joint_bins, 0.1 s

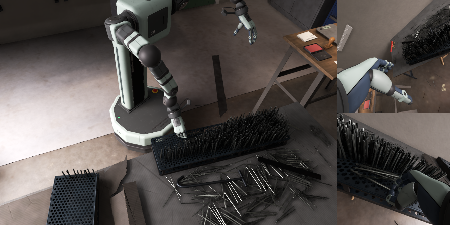R joints 102 15 21 100 27 40 41, 543 -213 59, 27 29 -92, 73 -69 -1, 0, tips 14 31 91, 16 44 92, 6 37 57, -8 35 51. L joints 152 41 48 113 60 -8 -23, 504 221 409, 0 0 -100, -100 0 0, 81, tips 13 10 103, 18 -89 104, 3 -89 105, -11 -90 102. Torso joints 623. Base. Camera 987 -880 1161, -42 49 -76, 73 68 4

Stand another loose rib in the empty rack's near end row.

132 123 130 127 140 121 128 0 128 128 128 128 128 128 128 128 128 128 128 128 128 128 128 128 128 128 128 255 128 128 128 128 128 128 128 128 128 128 128 128 128 128 128 128
